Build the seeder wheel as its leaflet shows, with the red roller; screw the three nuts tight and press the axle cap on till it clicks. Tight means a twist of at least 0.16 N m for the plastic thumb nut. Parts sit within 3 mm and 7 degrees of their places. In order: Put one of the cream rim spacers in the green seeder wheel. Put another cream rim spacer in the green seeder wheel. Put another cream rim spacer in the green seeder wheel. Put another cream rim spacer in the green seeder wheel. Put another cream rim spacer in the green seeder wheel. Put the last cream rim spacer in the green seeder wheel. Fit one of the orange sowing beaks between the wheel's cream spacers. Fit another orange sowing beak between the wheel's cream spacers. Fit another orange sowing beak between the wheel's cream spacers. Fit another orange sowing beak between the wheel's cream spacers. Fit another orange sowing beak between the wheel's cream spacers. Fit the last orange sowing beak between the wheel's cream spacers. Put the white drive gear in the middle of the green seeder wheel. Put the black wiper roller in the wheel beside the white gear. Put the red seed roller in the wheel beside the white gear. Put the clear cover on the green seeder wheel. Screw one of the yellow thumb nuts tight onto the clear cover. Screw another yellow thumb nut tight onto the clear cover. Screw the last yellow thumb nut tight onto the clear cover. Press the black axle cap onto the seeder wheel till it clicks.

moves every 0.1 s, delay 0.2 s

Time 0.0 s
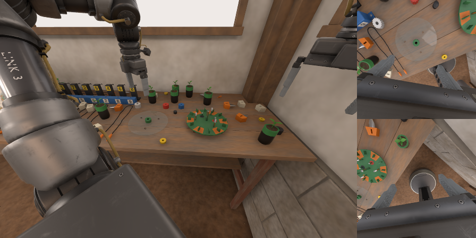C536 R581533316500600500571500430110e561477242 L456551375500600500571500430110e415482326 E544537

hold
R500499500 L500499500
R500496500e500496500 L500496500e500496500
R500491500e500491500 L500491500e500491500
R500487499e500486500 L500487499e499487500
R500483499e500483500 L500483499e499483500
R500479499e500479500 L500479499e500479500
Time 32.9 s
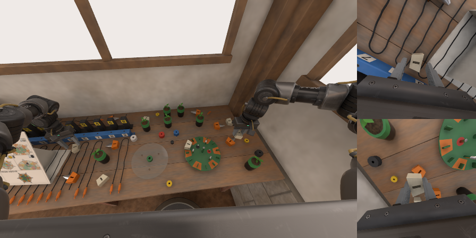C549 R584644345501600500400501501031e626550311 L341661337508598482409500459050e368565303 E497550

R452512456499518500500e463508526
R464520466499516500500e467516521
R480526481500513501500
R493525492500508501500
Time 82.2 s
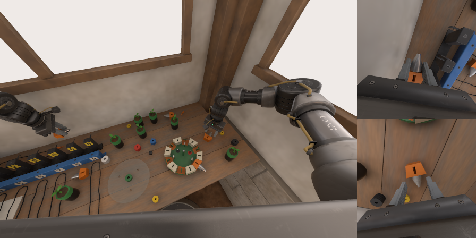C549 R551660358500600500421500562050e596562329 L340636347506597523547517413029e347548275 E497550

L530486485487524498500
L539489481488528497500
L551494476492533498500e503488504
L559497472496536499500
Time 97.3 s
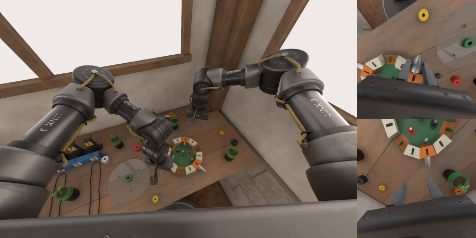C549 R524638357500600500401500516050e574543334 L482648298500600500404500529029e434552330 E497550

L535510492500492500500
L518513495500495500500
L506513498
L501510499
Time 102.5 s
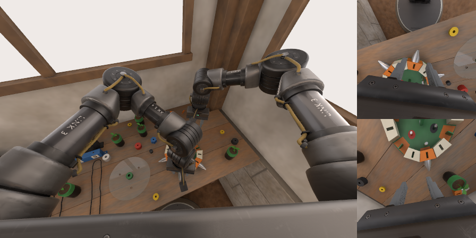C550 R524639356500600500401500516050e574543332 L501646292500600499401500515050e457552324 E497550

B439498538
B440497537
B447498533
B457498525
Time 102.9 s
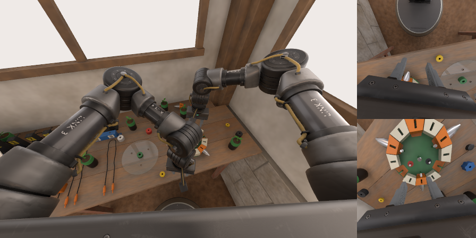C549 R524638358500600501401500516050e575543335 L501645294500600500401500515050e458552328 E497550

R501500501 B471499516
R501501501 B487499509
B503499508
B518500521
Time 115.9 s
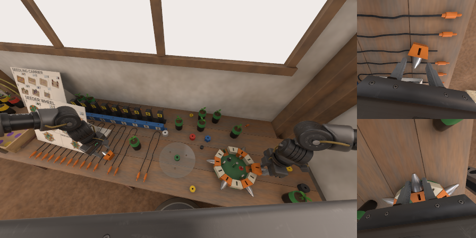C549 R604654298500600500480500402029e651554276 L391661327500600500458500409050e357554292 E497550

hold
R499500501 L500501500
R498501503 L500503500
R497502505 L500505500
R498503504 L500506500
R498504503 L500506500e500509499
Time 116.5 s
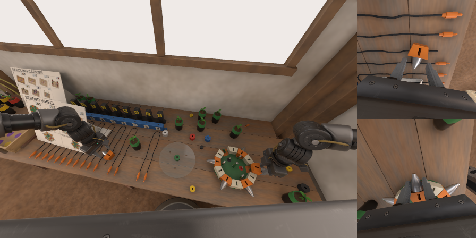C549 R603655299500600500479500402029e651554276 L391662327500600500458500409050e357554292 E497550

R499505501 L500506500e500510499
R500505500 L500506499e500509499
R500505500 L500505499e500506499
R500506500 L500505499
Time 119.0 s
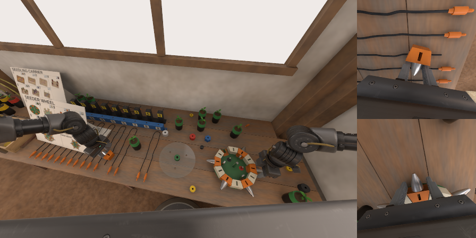C549 R603662300500600500480500402050e649558279 L391668327500600500458500409029e359560292 E497550

R492454502e500479501 L501448500
R477455506 L505440502
R460466510 L514443507e501468502
R447481515 L531457516e515473520
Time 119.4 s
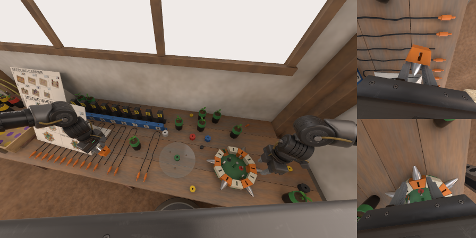C549 R601647301500600500479500402050e651553277 L391652327500600500458500409029e356553290 E497550

R440493517 L547474524
R437500518 L558489528
R439501516 L561496530
R445500514 L561500528
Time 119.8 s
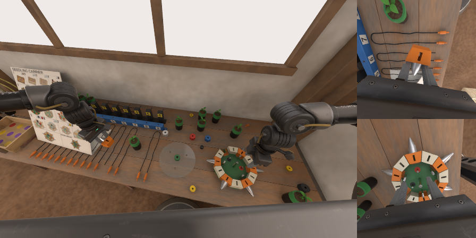C549 R580640306500600500480500402050e638547299 L405637333500600500458500409029e361543296 E497550

R452499511e448497538 L561499527e552500540
R466500508 L560500526e554499536
R478500505 L558502527
R490500502 L552511524
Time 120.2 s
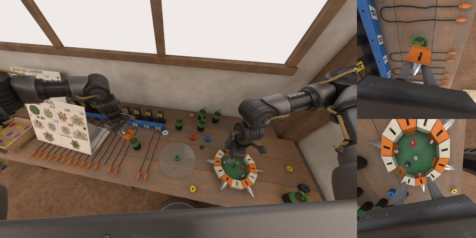C549 R559640312500600500480500402050e616547320 L429636344500600499458499409029e380543313 E497550

L540519518
L523522510
R500499500 L509518504
L500510501
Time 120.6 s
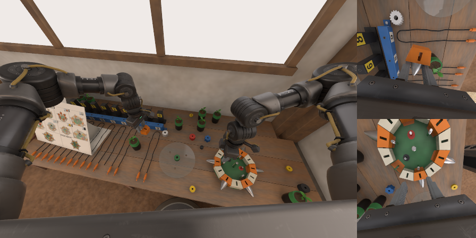C549 R555641313500600500479500402050e608547323 L447642353500600499458499409029e399546323 E497550

hold
L500500500
hold
hold
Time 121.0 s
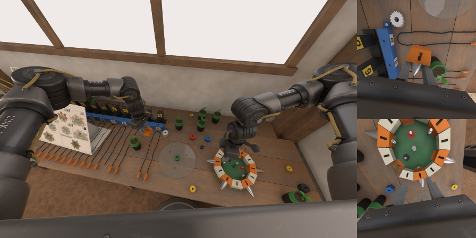C549 R555641313500600500480500402050e610547323 L448646354500600499458499409029e403550325 E497550

hold
hold
B500500499
B499500491
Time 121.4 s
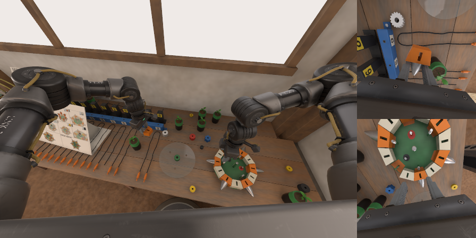C549 R555641313500600500480500402050e609547323 L448646353500600500458500409029e402550325 E497550

B497500479
R501500499 B496500465
L502499499 B495500452
L503499499500501500500 B493500441
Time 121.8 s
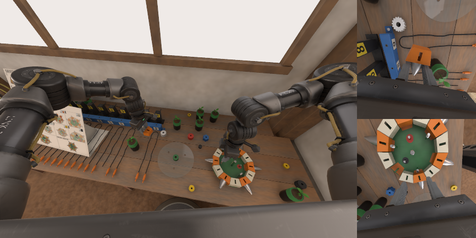C549 R555641313500600500480500402050e609547324 L449646353500600499458500409029e402550323 E497550

R502500499 B491500432
L501499500 B491501425
B490501420
B490501419
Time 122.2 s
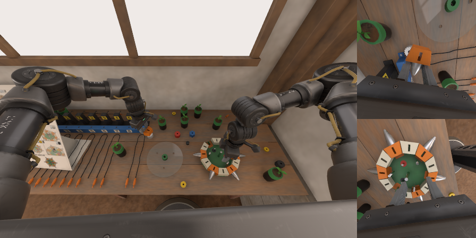C549 R555641312500600500480500402050e607547326 L449646353500600499457500409029e400550322 E497550

B490501419
B490501421
B491501427
B492500435
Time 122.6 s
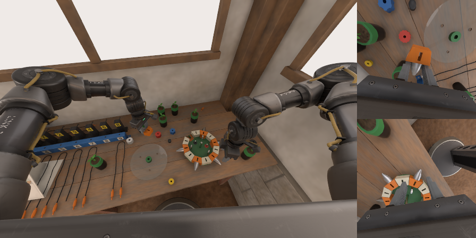C549 R555641313500600500480500402050e606547327 L449646354500600499457500409029e399550322 E497550

B493500445
B494500456
L498500499 B496500469
R498500501 B497500483
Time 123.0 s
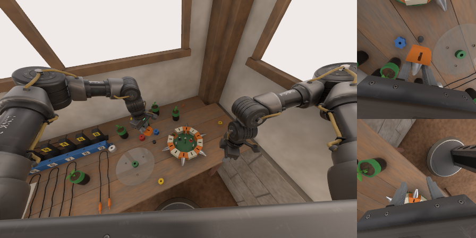C549 R555641313500600500480500402050e608547325 L449646354500600499458499409029e401550323 E497550

L497500500
L498500500
hold
hold
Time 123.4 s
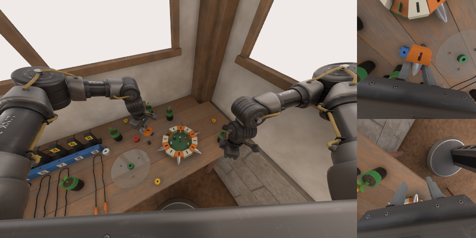C549 R555641313500600500480500402050e609547323 L448646354500600500458500409029e402550325 E497550

hold
hold
R500494507 L504491500500501500500 B500500500
R499488517 L511484500500502500500
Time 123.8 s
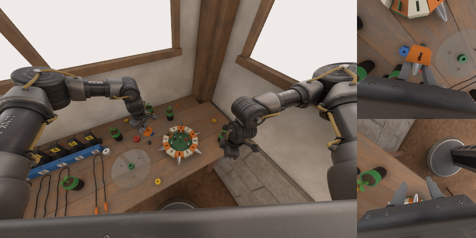C549 R555641313500600500480500402050e609547323 L448646353500600500458500409029e402550325 E497550

R499488534 L529482499501504500500
R501494549 L547487497500505500500e538492510
R506499561500501500500 L562492498500506500500e555489512
R511500566 L566497499500506500500e562491510
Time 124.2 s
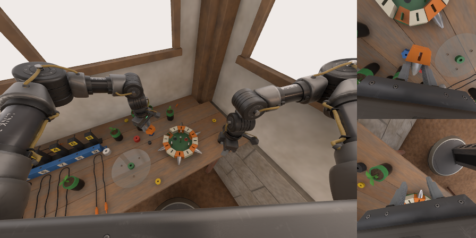C549 R555637322500600500480500402050e611544323 L456640353500600500454500411029e406547326 E497550

R518499567501501500500 L566501498500506500500e562496507
R524499564 L559503497500505500500e557504503
R532500560501501500500 L544508497500505500500
R539502556 L527512498
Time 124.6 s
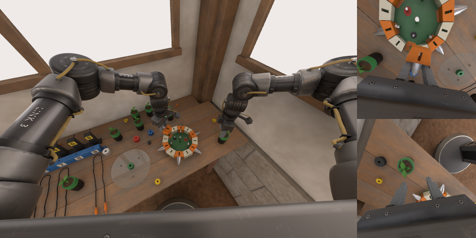C549 R560637347500600499478499402050e609543323 L480639352500600500447500415029e427544329 E497550

R544509550 L511514500
R542519543 L504511500
R530536528501501499500 L499507500
R516548513
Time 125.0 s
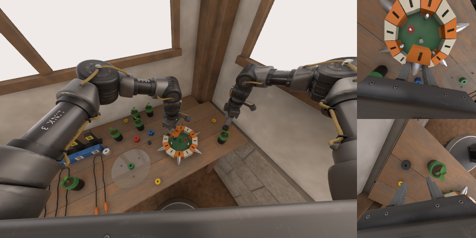C549 R575639368499600499478499403050e608544324 L491644352500600500444499417029e440548330 E497550

R505547503 L499500500
R501536500 L500499499500501500500
R499524499
R500515499
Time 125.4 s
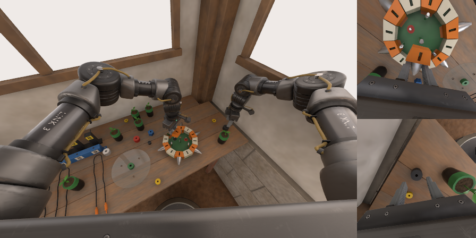C549 R582656374500600499477499403050e604554326 L491646352500600500444500417029e441550329 E497550

R500507499
R500503500
hold
hold
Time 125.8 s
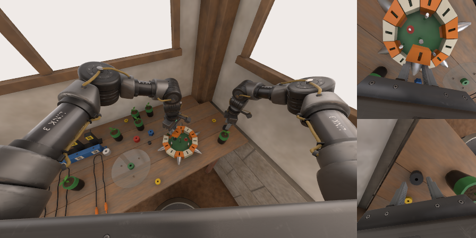C549 R582661374500600500477500403050e602559326 L491645352500600500444499417029e441550329 E497550

hold
L492502505
L483505511501500499500
L472509519
L468512522
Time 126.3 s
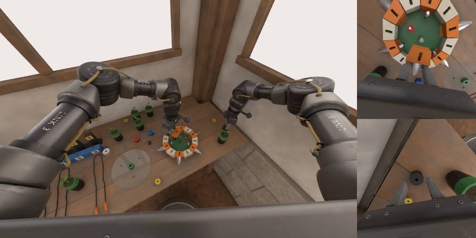C549 R581662374500600500477500403050e602559326 L489646353500600500444500417029e440550330 E497550

L472514519500499500500
L482515512
L493513505
L498510501
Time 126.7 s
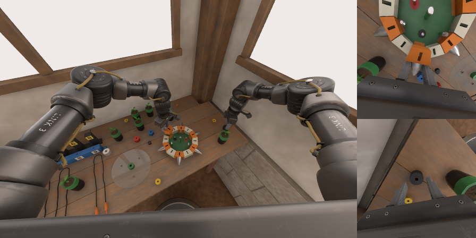C549 R582661374500600500477500403050e603559326 L478651360500600500444500417029e434552330 E497550

L500506500
hold
hold
L500500499
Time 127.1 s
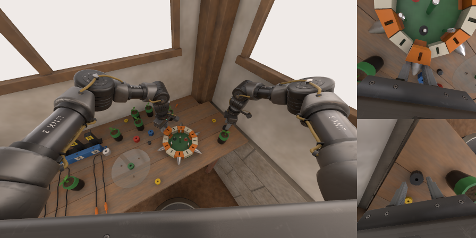C549 R582662374500600500477500403050e602559326 L477655361500600500444500417029e433556330 E497550

hold
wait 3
L499502500
L499504500
L500506500
